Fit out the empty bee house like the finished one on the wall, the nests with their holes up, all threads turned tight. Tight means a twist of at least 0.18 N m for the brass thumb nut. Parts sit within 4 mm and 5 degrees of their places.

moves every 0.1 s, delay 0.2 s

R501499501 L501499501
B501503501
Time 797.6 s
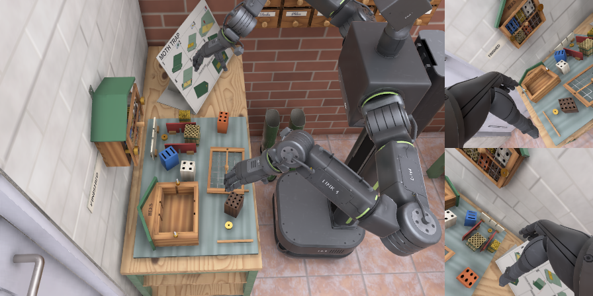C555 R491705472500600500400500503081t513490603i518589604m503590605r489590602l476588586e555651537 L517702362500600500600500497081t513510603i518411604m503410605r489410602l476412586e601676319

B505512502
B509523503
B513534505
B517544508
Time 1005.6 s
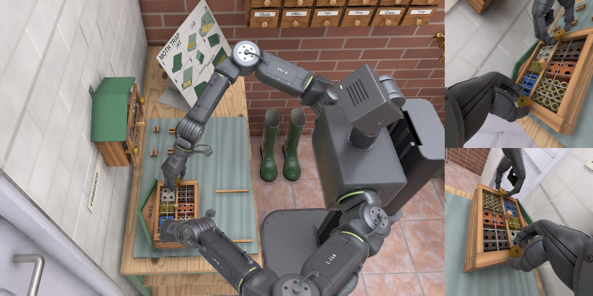C555 R464757392498600497438497422030t512518604i520560605m506560605r492534555l482533549e520691470 L465757346497600502588504452018t514476604i520444605m505447604r492466550l482467545e539691284

Lr500499499l500499499
L503499503m500507497r500499499
Rt501500501 Le498497503
hold
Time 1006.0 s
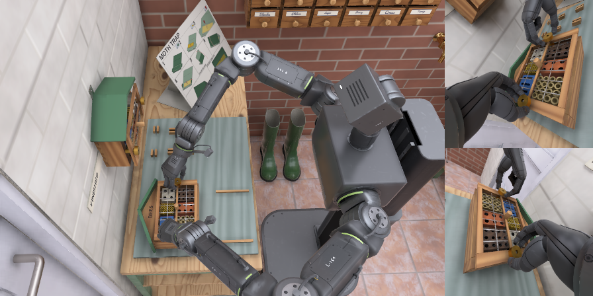C555 R464757392498600497438497422030t512518604i520560605m506560605r492534555l482533550e520691470 L465757345497600502581503441018t514476604i520444605m505448604r492465548l482466544e539693284

hold
Rt500501500
Lt498480492r500499499
L503499503500501500500
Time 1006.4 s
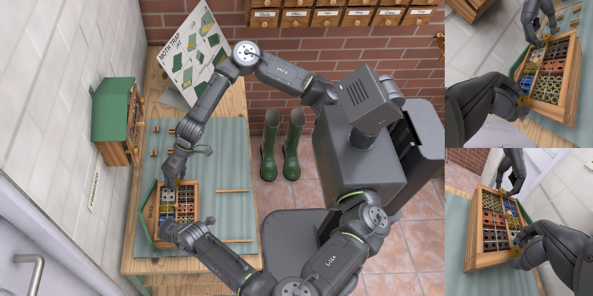C555 R464757392498600497438497422030t513518605i520560605m506560605r492534555l482533550e520691470 L465757345497600502580504441018t514476604i520444605m505448604r492465547l482465543e539692284

L503499503500504500500
L502499503500508500500
Rt500501499 L502499503500511500500
L502499503500511500500
L503499503500509500500
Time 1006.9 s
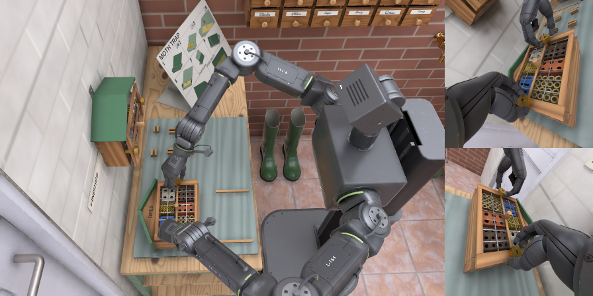C555 R464757392498600497438497422030t513518605i520560605m506560605r492534555l482533550e520691470 L465757345497600502578504437017t514476604i520444605m505448604r492464547l482465543e539693283

Lt500480493i498514496m500506498
hold
Lt504481494i498515496m500504499
hold
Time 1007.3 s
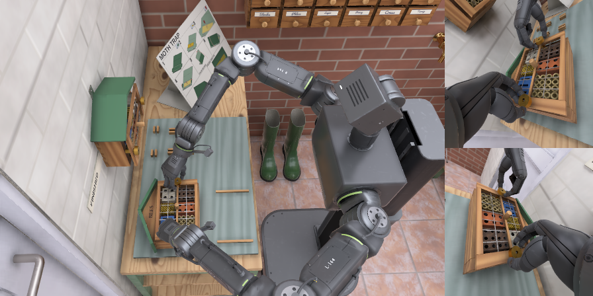C555 R464757392498600497438497422030t513518604i520560605m506560605r492534555l482533550e520691470 L465757346497600503572504430014t509474603i520444605m505451603r492464547l482465543e539695283

Rt500502500
L502499501500500500500t505480493i498516494
hold
hold
Rt500502500
L501499501
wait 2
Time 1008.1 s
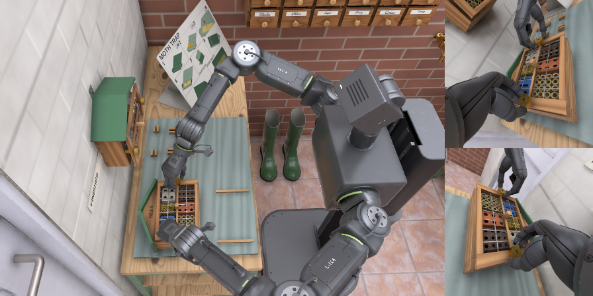C555 R464757392498600497438497422030t513518605i520560605m506560605r492534555l482533550e520691470 L465757345497600503572504430013t510474603i519445605m505451603r492464547l482465543e539695283

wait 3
Lt505479493
hold
Ri499501500 Lt504483495i499513496m500502500
Rt500501500 Lt502494498i500505499m500501500
Lt500501500i500499500m500499500
hold
Lt500501500i499499500m500498500
Rt501501499 Lt500502500i500498500m500497500
Rt501500499 Lt500505500i500495500m500493501r500500501l500500501
Lt501506500i500495500m500489501r500501504
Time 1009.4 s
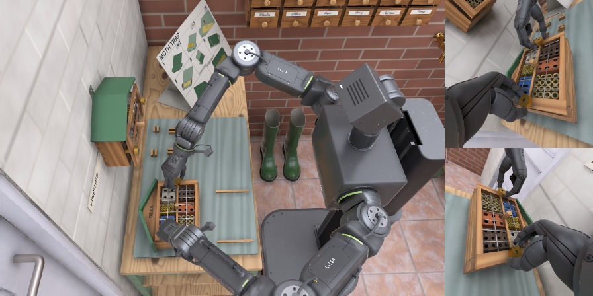C555 R464757392498600497438497422030t512518605i520561605m506560605r492534555l482533550e520691470 L465757345497600503571504430018t510477604i519442606m505450604r492464547l482465543e539696283

Lt502504500i500498500r500501503l500502504
Lr500502505l500501503
R501499500500499501500t499500501 L501499500500499500500i501501500r500500503l501502503
R501499502500493501500 L503499502500493500500r500499503l501501502
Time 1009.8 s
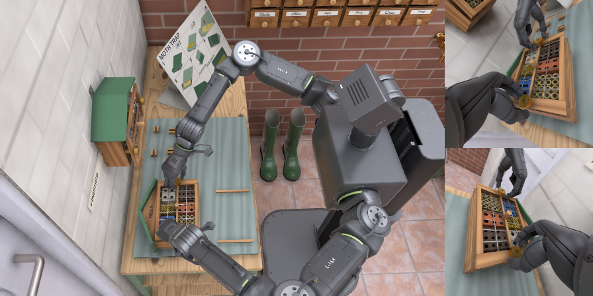C555 R464757392498600497438497422030t513518604i520561605m506560605r492534555l482533550e520691470 L465757346497600503571504430031t511482604i519438606m505440605r492465550l482467546e539696283

R501499504500485501500 L505500504500484499500r500500502l501501502
R501500504500478500500 L505500504499470499500e498487506
R501500503500474500500 L503499504499458500500l500500501
R501500501500472500500 L502499502499447501500r500501501
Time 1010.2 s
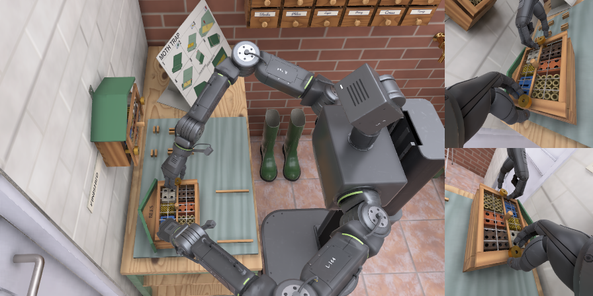C555 R464757393498600497446496416031t512518605i520561605m506560605r492534555l482533550e520696472 L465757346498600502578503438031t512482604i520439606m505439605r492465554l482468549e539692284

R501499501499471500500t500501500i500499500 L500498501500442501500i500501500l500499501
R501499500499471500500 L500498501500447502500t501498500i500502499
R501499500499473500500 L500498501500457502500t501500501i500501500e483495524
R501500500500479500500 L501498500500472502500t501498500i500502500
